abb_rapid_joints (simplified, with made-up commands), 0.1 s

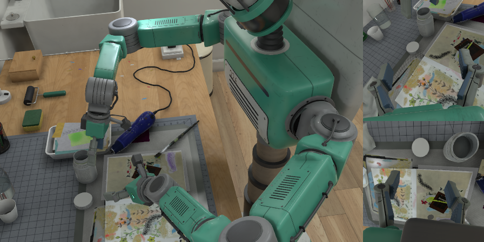R joints 85 26 95 99 74 84 -83, 549 -88 928, 25 9 -96, -38 -91 -18, 78. L joints 96 42 62 120 20 18 69, 491 47 917, 41 -76 -50, -88 -48 0, 105. Torso joints 294. Base. Camera 530 908 1851, -19 -74 -65, -95 29 -5
T_ROB_R: MoveAbsJ [85.5,25.8,94.9,98.7,73.9,84.2,-83.4], v10, fine, tool0;
T_ROB_R: g_MoveTo 77.7;
T_ROB_L: MoveAbsJ [95.9,41.5,62.4,120.4,19.8,17.7,69.4], v10, fine, tool0;
T_ROB_L: g_MoveTo 105.0;
Set_torso [294.1];
Set_base [0.0,0.0,0.0];

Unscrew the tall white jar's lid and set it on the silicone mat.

T_ROB_R: MoveAbsJ [85.8,28.2,94.9,104.4,72.0,83.4,-80.0], v300, fine, tool0;
T_ROB_L: MoveAbsJ [95.9,41.5,62.4,120.3,19.9,17.7,69.4], v10, fine, tool0;
Set_base [-0.2,0.1,0.0];
